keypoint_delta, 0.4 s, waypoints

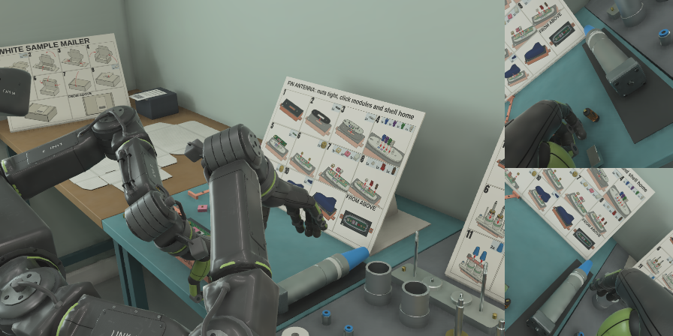R 16 489 824, 0 100 1, 69 -1 73, 96, tips 15 -12 123, 21 106 124, 4 106 125, -13 107 122, -28 104 102. L -100 630 889, 0 100 -1, -76 -1 -65, 21, tips 17 -21 107, 17 -72 108, 6 -43 74, -10 -40 66, -22 -39 60. Base. Camera 641, -2 40 92, 100 6 0

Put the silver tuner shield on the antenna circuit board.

R500500500t500500500 L499511500t500500500m500500500r500500500l500500500 B500500500
